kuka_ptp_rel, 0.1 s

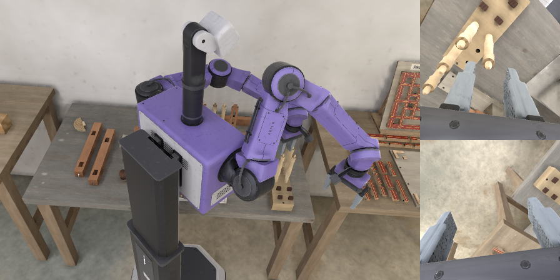R joints 161 -15 -40 126 47 -60 -40, 353 -414 390, 0 0 -100, 0 100 0, 94. L joints 95 -5 74 67 74 92 -63, 497 -103 263, 0 0 -100, -97 26 0, 38. Torso joints 830. Base. Camera -478 -581 1276, 52 49 -69, 73 -68 7

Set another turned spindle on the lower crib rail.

L: PTP_REL {A1 -0.82, A2 -0.37, A3 -0.33, A4 -0.76, A5 -0.21, A6 -0.59, A7 -0.04}
